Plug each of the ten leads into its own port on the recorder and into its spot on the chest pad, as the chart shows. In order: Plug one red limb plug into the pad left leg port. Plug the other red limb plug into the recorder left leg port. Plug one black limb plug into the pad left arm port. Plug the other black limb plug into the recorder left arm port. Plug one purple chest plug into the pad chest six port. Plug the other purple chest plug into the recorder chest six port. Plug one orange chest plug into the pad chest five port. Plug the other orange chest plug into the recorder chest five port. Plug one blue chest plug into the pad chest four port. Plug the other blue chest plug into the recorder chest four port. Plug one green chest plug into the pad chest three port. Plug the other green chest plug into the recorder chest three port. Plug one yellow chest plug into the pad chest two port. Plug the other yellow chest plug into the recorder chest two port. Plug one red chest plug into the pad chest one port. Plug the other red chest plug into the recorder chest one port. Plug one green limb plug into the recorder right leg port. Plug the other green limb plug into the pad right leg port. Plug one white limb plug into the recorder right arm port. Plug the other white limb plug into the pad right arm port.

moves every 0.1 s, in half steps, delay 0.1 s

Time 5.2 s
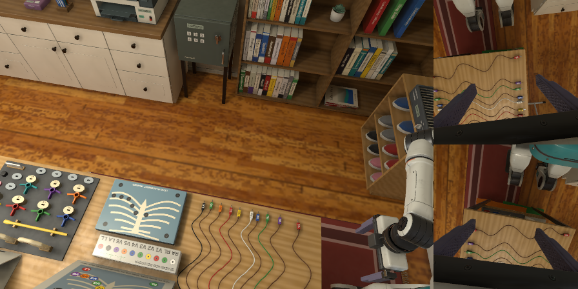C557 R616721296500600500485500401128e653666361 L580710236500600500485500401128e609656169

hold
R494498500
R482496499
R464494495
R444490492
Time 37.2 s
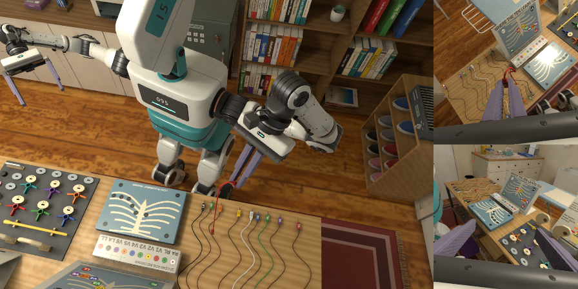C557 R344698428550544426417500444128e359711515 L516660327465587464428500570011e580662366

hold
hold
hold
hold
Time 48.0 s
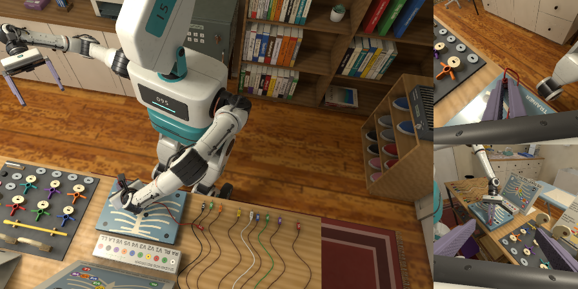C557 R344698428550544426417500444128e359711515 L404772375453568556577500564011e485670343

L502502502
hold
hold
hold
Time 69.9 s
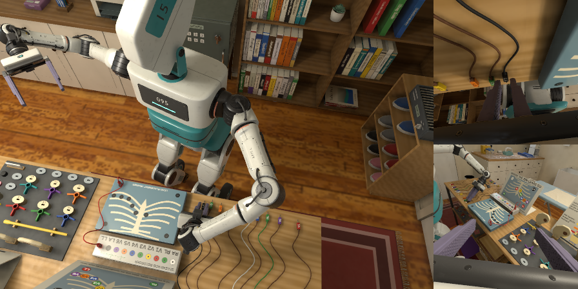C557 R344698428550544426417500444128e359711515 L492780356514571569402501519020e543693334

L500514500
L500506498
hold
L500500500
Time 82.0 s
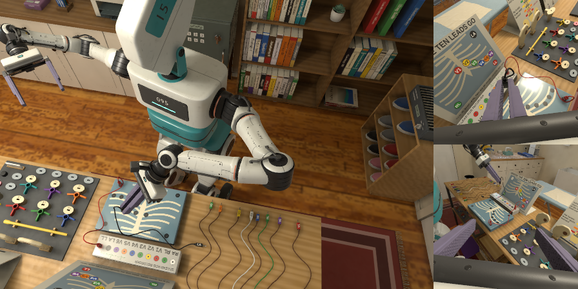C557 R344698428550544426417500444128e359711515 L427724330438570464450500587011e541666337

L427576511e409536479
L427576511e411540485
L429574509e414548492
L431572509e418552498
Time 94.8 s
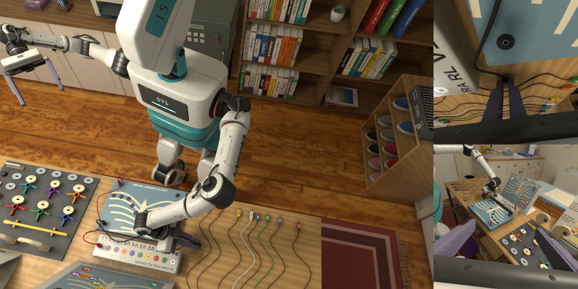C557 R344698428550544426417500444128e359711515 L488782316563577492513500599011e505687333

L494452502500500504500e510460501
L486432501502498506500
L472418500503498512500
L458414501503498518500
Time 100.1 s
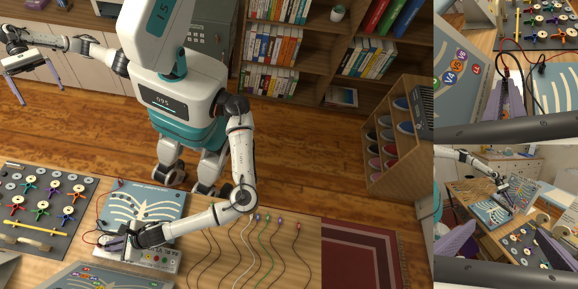C557 R344698428550544426417500444128e359711515 L406768311424565500500500600011e526704333

L502526500
L502526500
hold
hold
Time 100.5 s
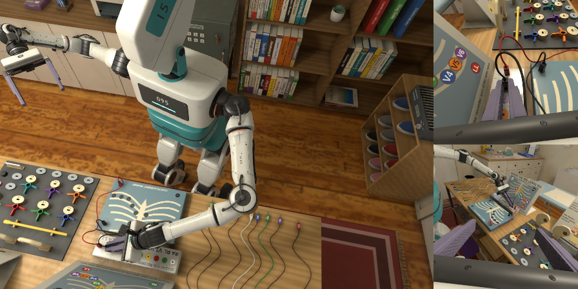C557 R344698428550544426417500444128e359711515 L406769311424565500500500600011e526705333

L502506500
L502496500
L502494500
L502494500500500498500
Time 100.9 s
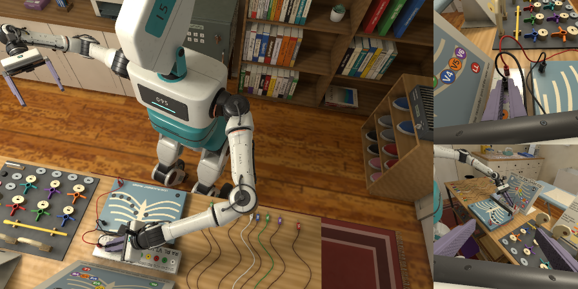C557 R343698428550544426417500444128e359711515 L406769311424566500500500600011e526704333

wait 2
L502498500
L502500500500500500510
L502502500500500500509
hold
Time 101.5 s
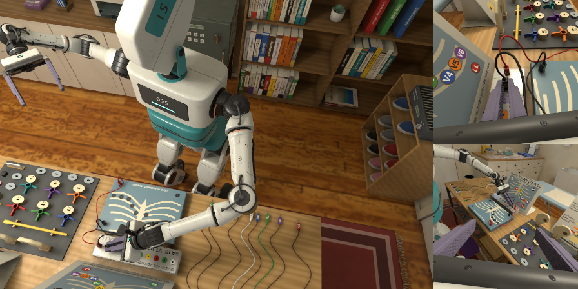C557 R344698428550544426417500444128e359711515 L406769311425566500500500600011e525704333

hold
hold
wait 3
L504496500
L510490501
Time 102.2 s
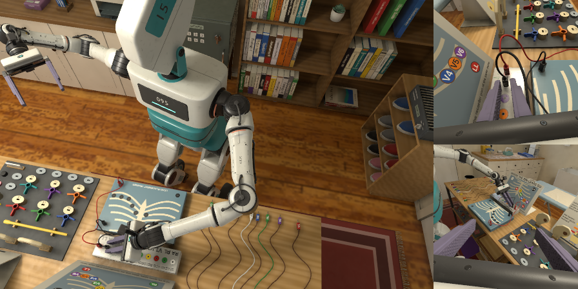C557 R344698428550544426417500444128e359711515 L406770311425566500500500600020e525704333

L520482500
L528474500
L534466499
L536458501
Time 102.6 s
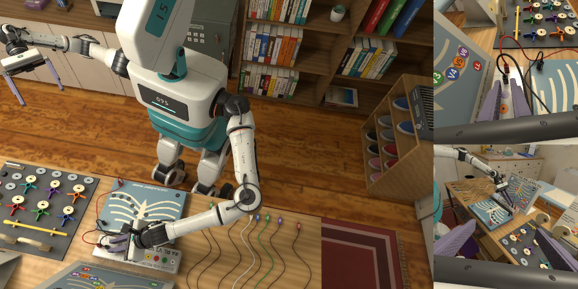C557 R344698428550544426417500444128e359711515 L410766311425566500500500600020e530701333

L532446500
L528432500
L526420500
L526414502502498498500
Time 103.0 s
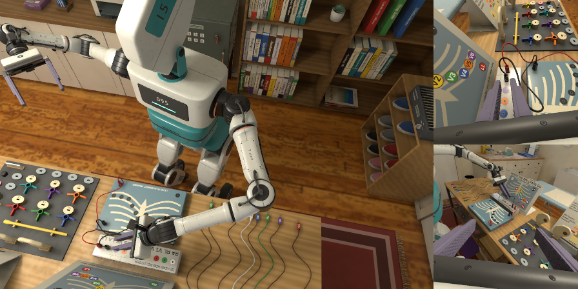C557 R344698428550544426417500444128e359711515 L417754311425566500500500600020e538695333

L538426503501494492500
L556446506501490486500e539450513
L575470510501484482500e551456520
L591490511504480478500e552464524
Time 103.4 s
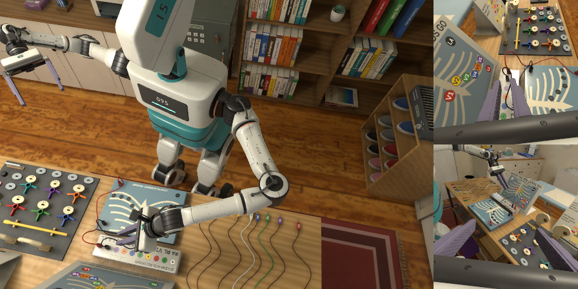C557 R344698428550544426417500444128e359711515 L426738311429570497495500600020e546686335

L599500511504478474500
L603504514506476472500
L605506516508476471500
L605504516508476471500
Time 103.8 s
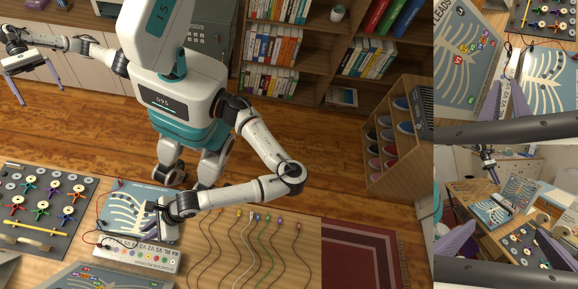C557 R344698428550544426417500444128e359711515 L447737314443581488478500598020e558679341

L605504516510476473500
L605504516510476473500
L607504518512476473500
L607504518514476473500
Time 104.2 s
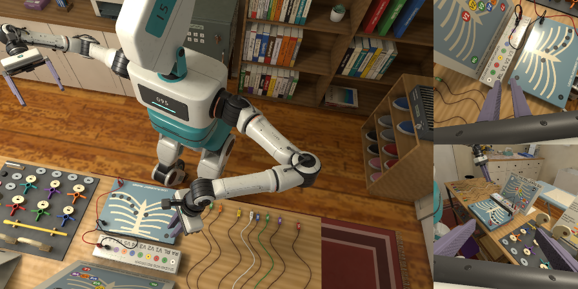C557 R344698428550544426417500444128e359711515 L470737318463592484460500592020e568678348

L605506518516478473500e528500524
L605508520516478475500e528504526
L605512522516476475500e528510526
L605520522518476475500e528516526
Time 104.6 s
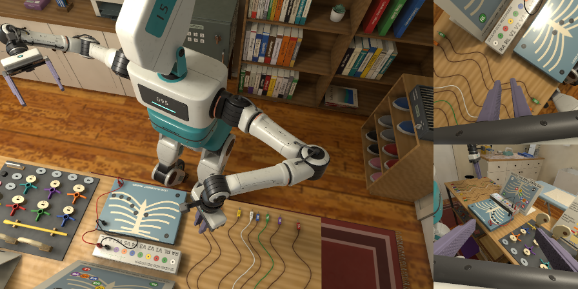C557 R344698428550544426417500444128e359711515 L491738321481597489447499584020e575680354

L603526522520476477500e526514528
L601528522520476477500e524518526
L601528522520476477500
L601530524522476480500
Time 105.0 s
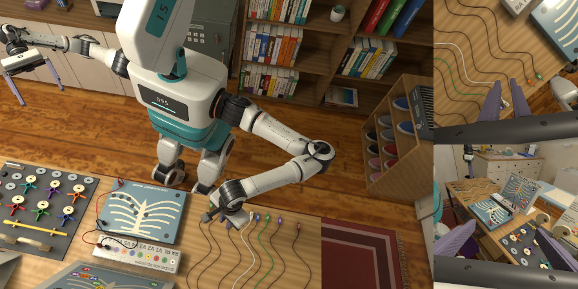C557 R344698428550544426417500444128e359711515 L516743326500600501430499571020e582684361

L599530523521476482500
L599528523523476482500
L599528523523476482500
L599528523523476484500
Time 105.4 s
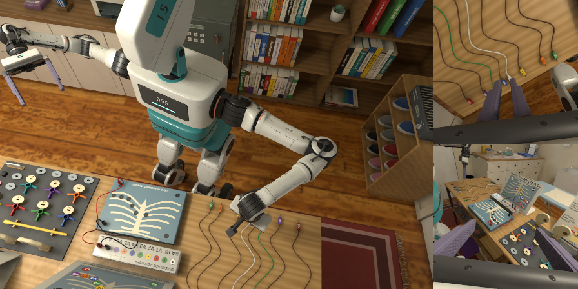C557 R344698428550544426417500444128e359711515 L538750331512597519418499557020e587688367

L596526525523476486500
L592526525525476486500
L585532522525476488500
L573538520525478490500
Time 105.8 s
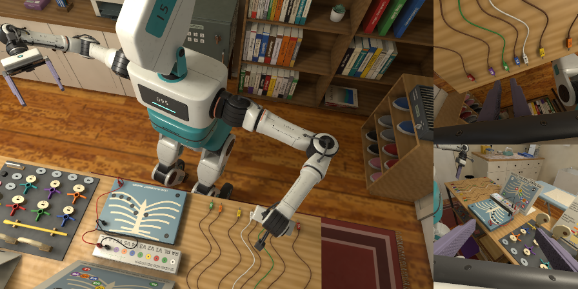C557 R344698428550544426417500444128e359711515 L556755336516592536410499543020e590691373

L551544514521480490500
L531546510519484491500
L514538505512488495500
L504526502506492496500
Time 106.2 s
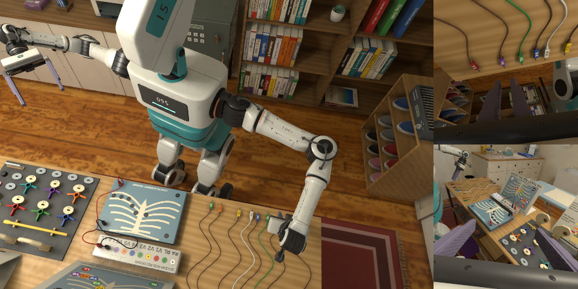C557 R344698428550544426417500444128e359711515 L571765341515581557403500525020e588691369

L500514500
hold
hold
hold
